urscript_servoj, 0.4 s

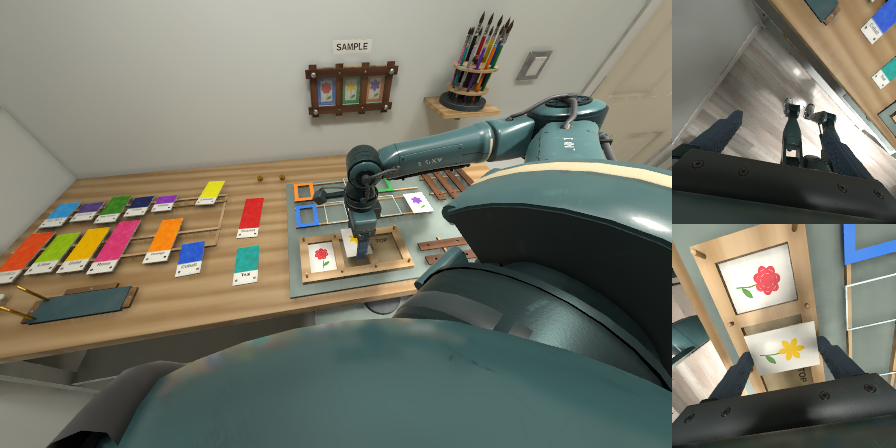R joints 86 79 -103 129 -102 77 -8, 324 -314 919, 0 0 -100, 86 -51 0, 88. L joints 111 66 -86 127 -69 103 -116, 331 251 1129, 0 0 -100, 0 -100 0, 110. Torso joints 433. Base. Head -40 48. Camera 90 -51 1360, 51 -43 -74, -64 -77 0
servoj([1.4985, 1.3771, -1.8023, 2.2513, -1.7739, 1.3497, -0.1373]) # right
rq_move(50) # right
servoj([1.9317, 1.1471, -1.4940, 2.2088, -1.2024, 1.8015, -2.0288]) # left
rq_move(0) # left
set_torso([0.433])
set_base([0.000, 0.000, 0.0000])
set_head([-0.6979, 0.8361])

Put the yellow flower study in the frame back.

servoj([1.5864, 1.3529, -1.9354, 2.2745, -1.7945, 1.3069, -0.0858]) # right
rq_move(57) # right
servoj([1.9601, 1.1443, -1.5129, 2.2025, -1.1898, 1.8008, -2.0320]) # left
set_torso([0.429])
set_base([0.000, 0.000, -0.0001])
set_head([-0.6954, 0.8350])
